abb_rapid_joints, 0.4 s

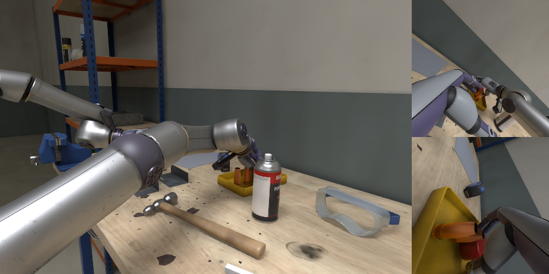R joints -9 69 35 -37 20 -29, 868 -197 945, 55 -38 -74, 72 67 18, 77, tips 16 4 137, 27 98 138, 5 98 138, -11 31 87. L joints -4 43 79 89 40 -41, 640 -9 1043, 0 -98 -19, -100 1 -1, 100, tips 16 7 137, 28 -109 138, 6 -110 138, -17 -110 134. Camera 131 -528 1221, 78 59 -20, 60 -80 1
T_ROB_R: MoveAbsJ [-8.7,68.7,35.0,-36.6,19.9,-28.8], vmax, fine, tool0;
T_ROB_R: g_MoveTo 77.4;
T_ROB_R: Set_thumb [16.3,4.2,136.9];
T_ROB_R: Set_index [26.8,97.9,137.6];
T_ROB_R: Set_middle [5.5,98.2,137.7];
T_ROB_R: Set_ring [-10.9,30.5,87.2];
T_ROB_L: MoveAbsJ [-3.8,42.5,79.0,88.9,40.3,-41.1], vmax, fine, tool0;
T_ROB_L: g_MoveTo 99.7;
T_ROB_L: Set_thumb [16.0,6.7,137.1];
T_ROB_L: Set_index [27.8,-109.1,138.2];
T_ROB_L: Set_middle [5.5,-109.8,138.0];
T_ROB_L: Set_ring [-17.1,-110.1,133.7];

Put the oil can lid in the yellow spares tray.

T_ROB_R: MoveAbsJ [-10.1,57.3,50.7,-47.0,18.2,-17.6], vmax, fine, tool0;
T_ROB_R: Set_thumb [16.3,3.9,136.9];
T_ROB_R: Set_index [26.9,98.1,137.6];
T_ROB_R: Set_middle [5.5,98.6,137.6];
T_ROB_L: Set_thumb [16.3,6.3,137.0];
T_ROB_L: Set_index [27.8,-108.6,138.3];
T_ROB_L: Set_middle [5.5,-110.3,137.9];
T_ROB_L: Set_ring [-17.2,-109.7,133.6];
